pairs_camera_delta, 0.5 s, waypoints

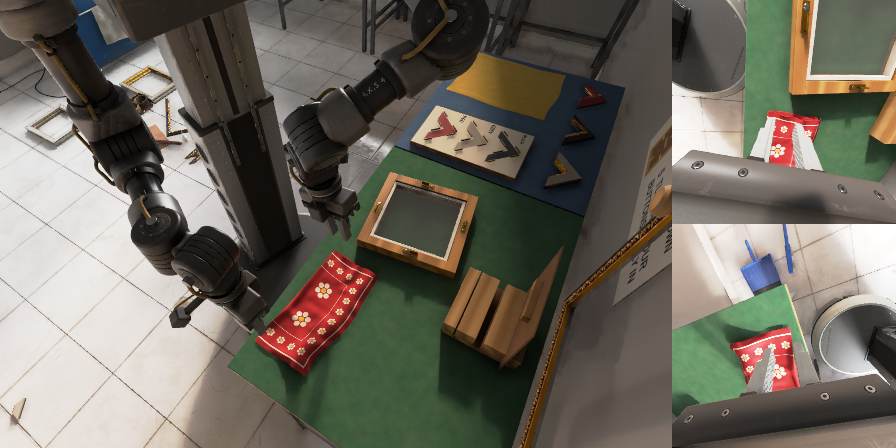R -154 186 707, 17 65 74, -76 -39 52, 27. L 8 16 800, 23 67 71, 78 32 -54, 25. Base. Camera 741, -5 -58 -81

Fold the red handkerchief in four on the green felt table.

R: position x=+0 y=+20 z=+29 rotation rx=+2.7 ry=-4.3 rz=+0.8 grip=-3 | L: position x=-17 y=+37 z=+33 rotation rx=+4.6 ry=-4.0 rz=+4.5 | base forward=+0 left=+0 turn_left=+0.0
